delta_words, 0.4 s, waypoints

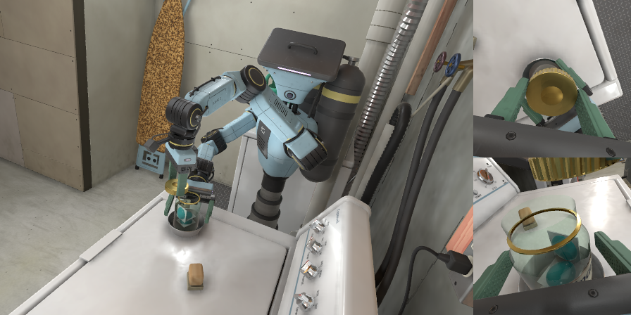R -51 541 693, -7 25 -97, -100 1 8, 110. L -91 442 691, -1 100 0, -48 0 88, 63. Camera 1515, 8 43 90, 98 -18 0

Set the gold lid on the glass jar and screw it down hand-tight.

R right 0 tipaway 0 close 59 L right 34 down 8 away 22 ccw 2 close 10
